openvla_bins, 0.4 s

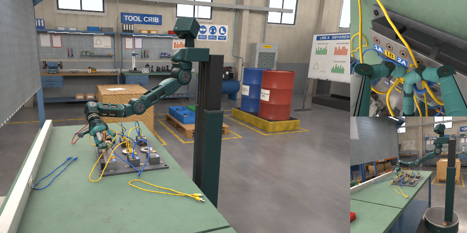R -333 160 1335, 48 88 -3, 0 4 100, 3, tips 0 -14 137, 2 1 129, -12 7 138. Base. Camera 1414, 2 -97 -24

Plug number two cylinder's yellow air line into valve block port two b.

128 135 130 128 128 127 0 128 126 130 130 129 129 126 130 130 128 128 128
